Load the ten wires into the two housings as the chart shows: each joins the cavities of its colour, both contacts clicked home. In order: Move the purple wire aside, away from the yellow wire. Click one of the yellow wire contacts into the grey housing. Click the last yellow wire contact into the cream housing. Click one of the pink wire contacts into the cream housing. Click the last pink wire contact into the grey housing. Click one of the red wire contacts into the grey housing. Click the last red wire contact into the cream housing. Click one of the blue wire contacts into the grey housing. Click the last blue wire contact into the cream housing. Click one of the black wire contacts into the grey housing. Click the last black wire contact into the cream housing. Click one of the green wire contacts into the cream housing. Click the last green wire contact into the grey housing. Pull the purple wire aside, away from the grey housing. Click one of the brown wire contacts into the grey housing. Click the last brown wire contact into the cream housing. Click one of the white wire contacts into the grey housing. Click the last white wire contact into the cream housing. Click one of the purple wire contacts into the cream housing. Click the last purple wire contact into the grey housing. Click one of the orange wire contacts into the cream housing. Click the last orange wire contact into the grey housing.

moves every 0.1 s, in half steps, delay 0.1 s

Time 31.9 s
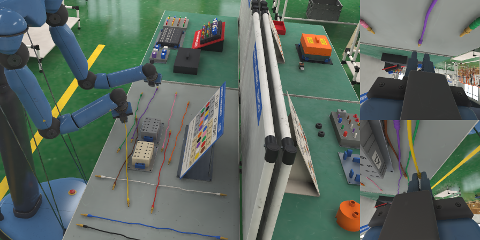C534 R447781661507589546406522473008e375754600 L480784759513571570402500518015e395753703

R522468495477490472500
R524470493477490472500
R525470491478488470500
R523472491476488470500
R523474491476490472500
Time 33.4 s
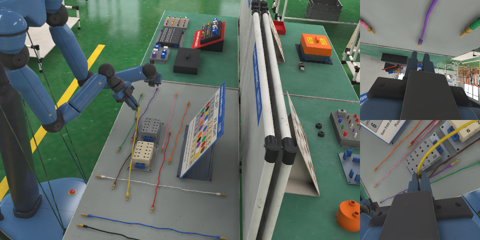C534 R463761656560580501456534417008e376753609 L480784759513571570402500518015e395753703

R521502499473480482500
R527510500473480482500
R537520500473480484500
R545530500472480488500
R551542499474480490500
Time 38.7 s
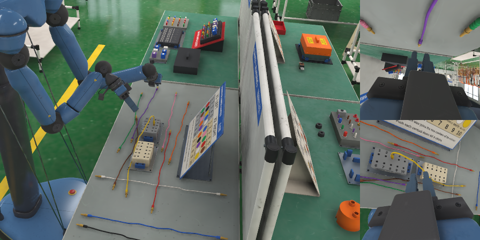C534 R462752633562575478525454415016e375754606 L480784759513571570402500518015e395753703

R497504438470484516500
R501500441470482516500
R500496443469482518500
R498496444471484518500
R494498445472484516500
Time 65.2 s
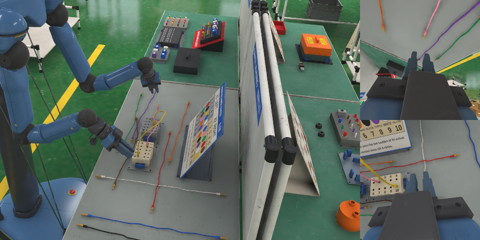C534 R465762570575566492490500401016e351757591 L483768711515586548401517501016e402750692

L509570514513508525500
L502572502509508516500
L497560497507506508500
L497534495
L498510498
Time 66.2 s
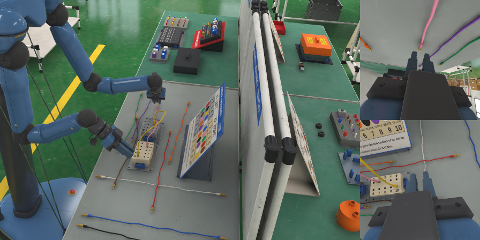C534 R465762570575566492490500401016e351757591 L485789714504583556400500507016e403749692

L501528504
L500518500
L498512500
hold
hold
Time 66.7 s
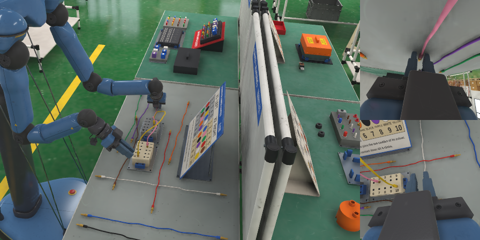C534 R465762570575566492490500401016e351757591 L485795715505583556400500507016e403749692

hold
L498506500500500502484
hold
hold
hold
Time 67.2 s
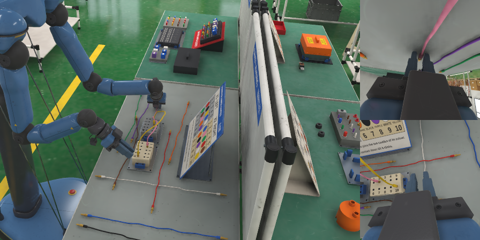C534 R465762570575566492490500401016e351757591 L485795715504583556400500508009e403749692

hold
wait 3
R505498495497496505500 L500482502496498491500
R508498490491490512500 L500456500492496480500
R512498484483484519500 L502432492490494473500
R513496480481480522500 L500418482490492469500
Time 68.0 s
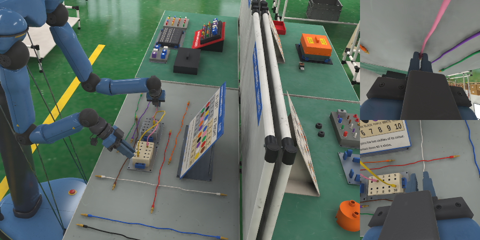C534 R466761568571570492495494400016e358757589 L485788715512584553401511505008e399751693

R513496480480480524500 L499410469489492467500
R513498478480480524500 L501408459489492465500
R515500479480478524500 L500406455489492465500
R515498479480478524500 L501402451489492467500
R515498481480480524500 L503400451490492469500
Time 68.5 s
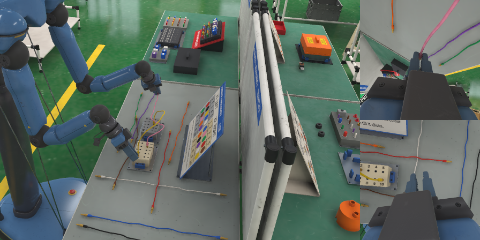C534 R470761562555583491518477405016e374755585 L485763705536581546409542496008e395752691

R515500481481480522500 L505400452490492469500
R513502480481480522500 L506398454490490469500
R513504480480480524500 L506398456490490469500
R515504481480480524500 L507396459490490471500
R515504481480480524500 L509396461490488471500
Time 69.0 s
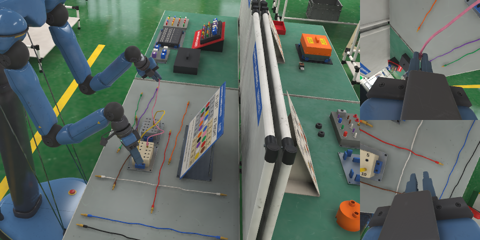C534 R474762557538591483543466416016e387751582 L486735692555572543426566483008e402749684

R515506481481480522500 L509398461490488469500
R515508479481480522500 L506400462491486467500
R513510478480480524500 L502410462489486467500
R513510480480478524500 L498428463487486468500
R515512481481478522500 L491454465482484471500
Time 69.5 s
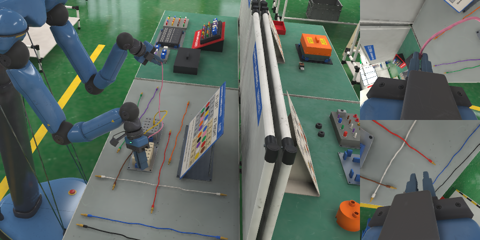C534 R478764551522593472566465433016e397746581 L488709682569558544452582468008e410742674

R515512481481480522500 L483478467479484477500
R513514480481480522500 L476510470473486484500
R515516481481480522500 L469538473467488491500
R515518481480480524500 L464564476464488496500
R515516481479478522500 L462580477464488498500
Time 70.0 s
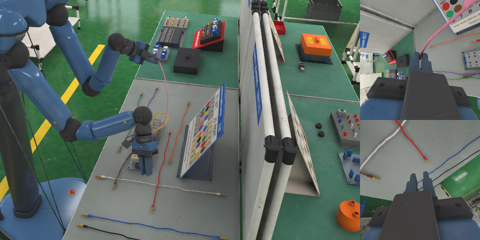C534 R483768546508590458584471455016e404742582 L482710673572557540472577442008e403746673

R513518480479478522500 L462592479465488500500
R513520480481480522500 L464596480465490502500
R515522481481480522500 L468600478462490504500
R515522481481480522500 L472600477462490504500
R515522481481478522500 L477600476464492504500
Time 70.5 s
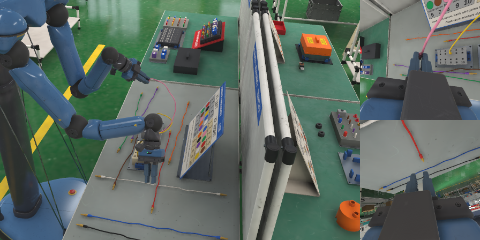C534 R487774540499581441596485477016e409739584 L472736667568569526479552417008e385754684

R514520483481480522500 L481596473463494502500
R512518484483484519500 L488588471462494496500
R507514487489486514500 L494580470465496490500
R504506493494492507500 L503572470467498484500
L510562474467498480500
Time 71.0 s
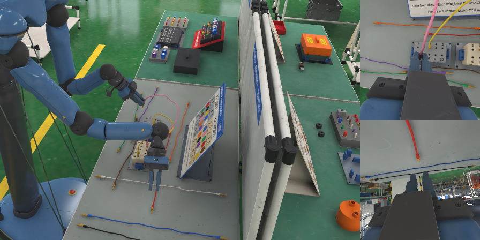C534 R490779536496571430600500494016e412736584 L469761659569572506485522404008e368757695

L518552482470498479500
L527544490474498478500
L526534495482498480500
L520522500489500485500
L512510501
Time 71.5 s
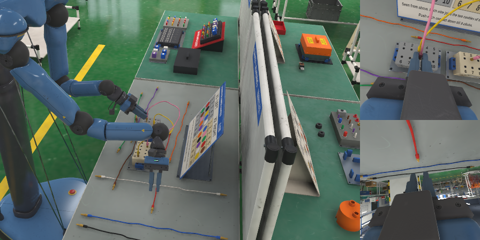C534 R490779536496571430600500494016e412736584 L475774655581558492490501401008e360757701

L504502501498500498500
hold
hold
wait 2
R498500500
hold
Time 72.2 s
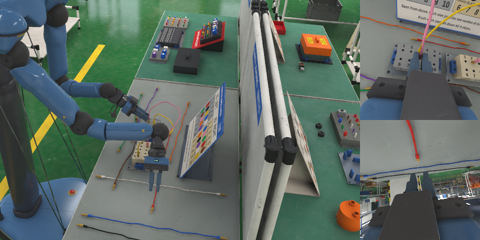C534 R490779536496571430600500494016e412736584 L476775656582556491490500401008e360757701

R498498500
hold
hold
L500502500
L498506502
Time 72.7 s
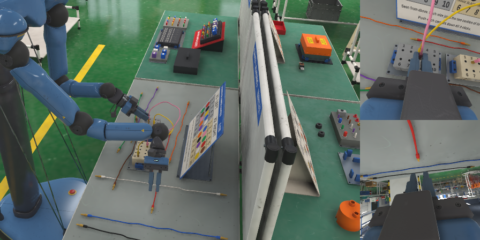C534 R489779536496571430600500494016e412737584 L476775656582556491490500401008e360757701

L498516502
L498522502
L500516500500500498500
R500500500
hold
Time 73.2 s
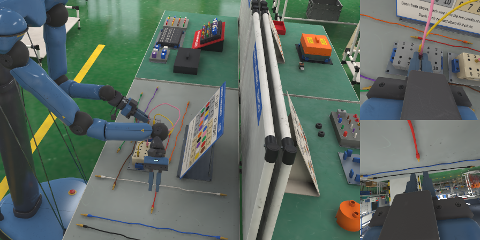C534 R489779536496571430600500494016e412737584 L475778656583555491490500401008e359757701

hold
L500514500501500504500
L500524500
L498526500501500504500
L496530501501500506500
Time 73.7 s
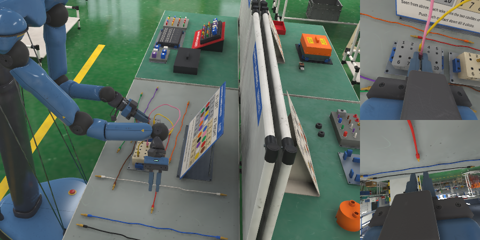C534 R489779536496571430600500494016e412737584 L475780656583555492490500401008e359757701

L498530502500500508500
hold
hold
R501502478 L500512500501500504500
R496502454 L500504500500500502510
R494500433 L502504500500500502504
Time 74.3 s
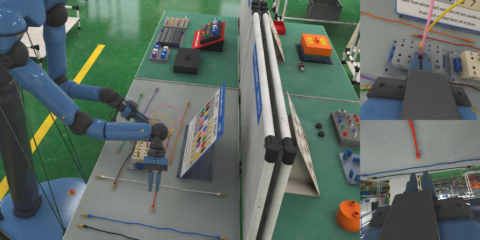C534 R489779532496571430600500494016e412737582 L475781656583555491490500401008e358757702

R491498420
R491498414 L500502500
R490500418 L498498500
R492500433 L479486501
R495498450 L460472505
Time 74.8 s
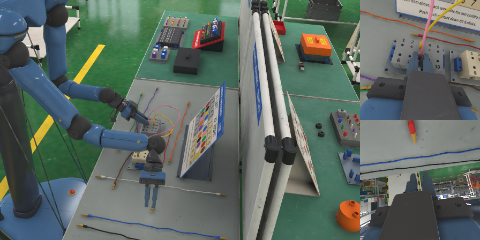C534 R487779511496571430600500494016e412735573 L475781656583556491490500401012e357757702

R495498474 L451466508502500502500
L458466505501500504500
L475480503
L494494501500500502500
R500500498
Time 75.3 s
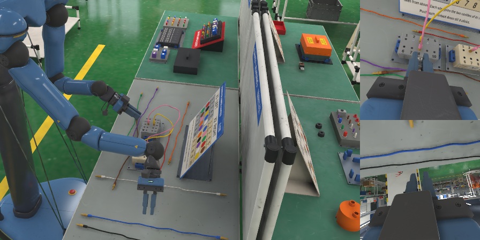C534 R486779506496571430600500494016e412734571 L465774657581557492490500401012e353756706

R500500498
hold
hold
B500504500
B500515500
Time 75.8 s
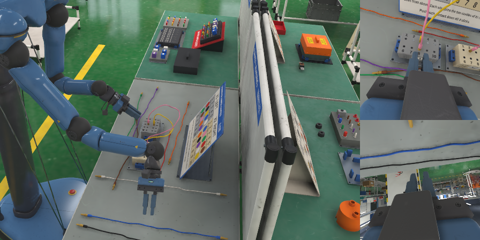C534 R486779506496571430600500494016e412734572 L465773657581558492490500401012e353756707

B500529499
B499538499
B499538499
R500494508498500500500 B500529499
B500514500
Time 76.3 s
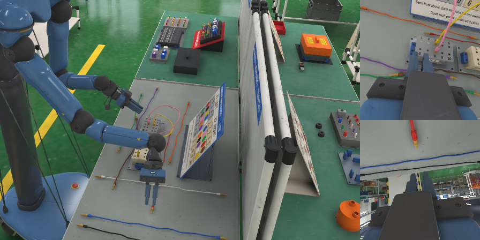C534 R487778523496571429600500494016e414734589 L467774674581558491489499401012e355756724

hold
R498510483
hold
hold
hold
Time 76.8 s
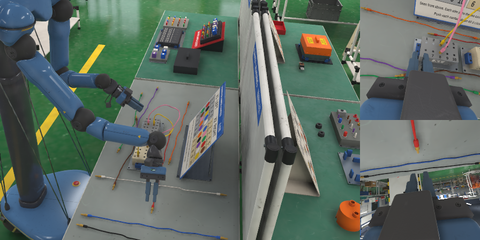C534 R487780522496571430600500494016e414734589 L467773674581558492489501401012e355756724

hold
hold
hold
hold
R504512511510502500500 L504500530
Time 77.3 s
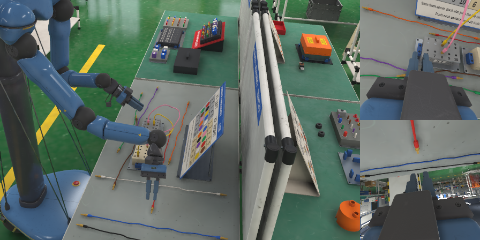C534 R487779524496571430600500494016e414734590 L467774675581558491489500401012e355756724

R507524524519504498500 L506500563
R506532526525504497500 L509500586
R503540521530504496500 L511498599
R503542513530504496500 L512498603
R502538509523504497500 L510500601
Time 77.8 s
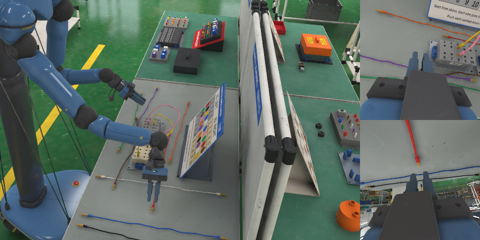C534 R489788529495584446600500490016e417731586 L469774695581558491489500401012e345754720

R501532504513502499500 L509498586
R500526502 L508498565
R500516502 L504500536
R500510500 L501500513
R500506500 L500500502
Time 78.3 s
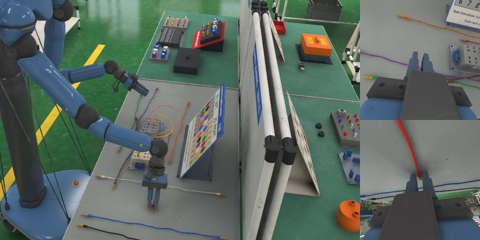C534 R489795530495588453599500489016e418729585 L471774712581558491489500401012e345754714

hold
hold
R500504500502500500484
hold
hold
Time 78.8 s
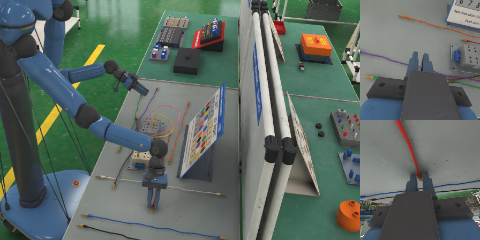C534 R489795530495588454599500489015e419728585 L471774712581558491489500401012e344754714

hold
hold
hold
R502490502506500493500
R502474500512502484500
R494450488519506478500
